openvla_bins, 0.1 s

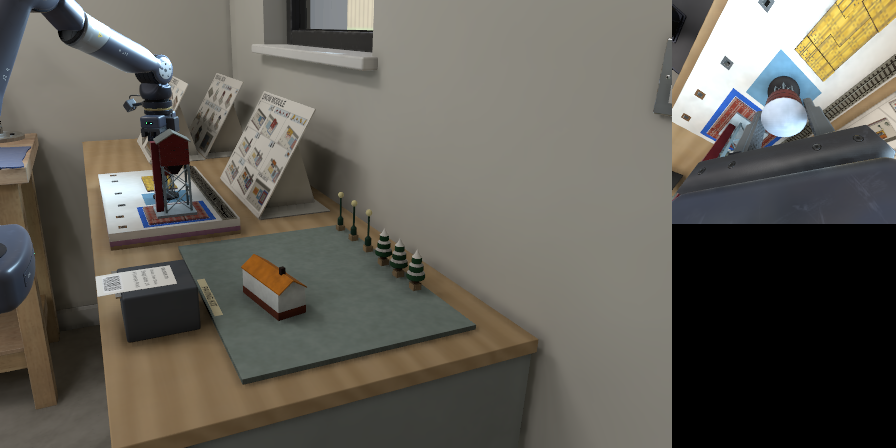R -431 -153 1404, 0 95 33, 10 -32 94, 56. Base. Camera 452, 1 -94 -33

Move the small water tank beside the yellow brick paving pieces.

128 128 128 128 128 128 155 128 128 128
